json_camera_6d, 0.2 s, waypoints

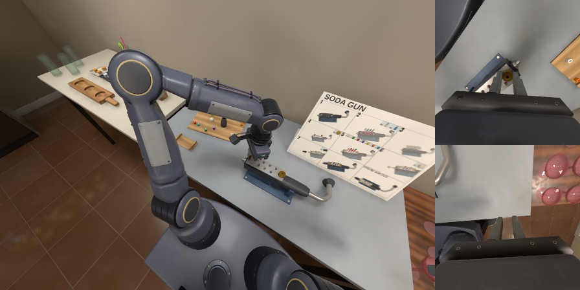R 513 295 327, 0 58 81, 84 44 -32, 20. L 135 49 575, 0 58 81, -16 -80 57, 22. Base. Head 33 54. Camera 620, 0 -58 -81
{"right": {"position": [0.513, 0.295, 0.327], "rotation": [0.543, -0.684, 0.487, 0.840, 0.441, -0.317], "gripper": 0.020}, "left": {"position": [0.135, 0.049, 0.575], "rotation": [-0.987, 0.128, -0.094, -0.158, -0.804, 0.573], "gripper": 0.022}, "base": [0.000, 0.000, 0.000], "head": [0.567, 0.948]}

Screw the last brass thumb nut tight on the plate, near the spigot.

{"right": {"position": [0.513, 0.295, 0.327], "rotation": [0.543, -0.684, 0.487, 0.840, 0.441, -0.318], "gripper": 0.020}, "left": {"position": [0.135, 0.049, 0.575], "rotation": [-0.987, 0.131, -0.097, -0.163, -0.803, 0.573], "gripper": 0.033}, "base": [0.000, 0.000, 0.000], "head": [0.567, 0.948]}
